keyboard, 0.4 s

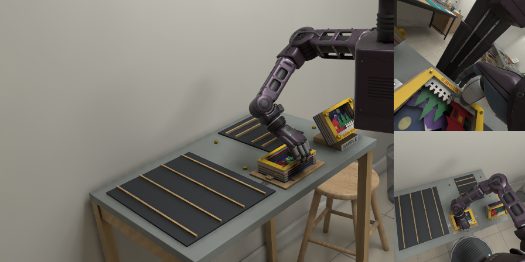R 237 774 1397, 15 99 2, 73 -10 -68, 22, tips 13 22 104, 18 57 105, 4 55 105, -10 56 102, -23 57 92. Base. Camera 834, -5 42 91, 99 11 0

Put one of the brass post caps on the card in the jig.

> d2 r32 w35 e7 j1 index 0 -2 0
